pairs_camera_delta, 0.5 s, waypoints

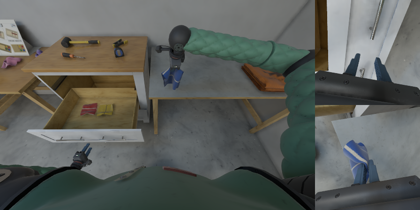R 88 -215 619, 0 22 97, 0 -97 22, 8. L -532 327 815, -1 -52 86, 1 86 52, 39. Base. Head 0 53. Camera 1370, 0 -60 -80

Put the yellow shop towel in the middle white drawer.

R: position x=+4 y=+0 z=+0 grip=-4 | L: position x=+2 y=-1 z=-2 rotation rx=-0.4 ry=+0.0 rz=+0.0 | base forward=+0 left=+20 turn_left=+0.1 | head pan=-0.1 tilt=+0.0
